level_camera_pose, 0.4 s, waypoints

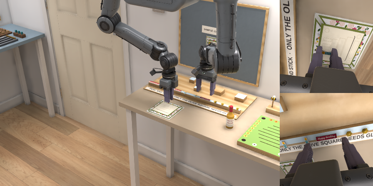R 296 880 1590, 0 100 0, 78 0 -62, 66. L 111 914 1579, 0 100 1, -62 0 -78, 19. Base. Camera 963, -2 48 87, 100 4 0
R574720647500600500578500438066 L528728645500600501438500422019 B500500500

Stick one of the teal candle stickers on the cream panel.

R574721647500600500578500438066 L528729645500600500438500422016
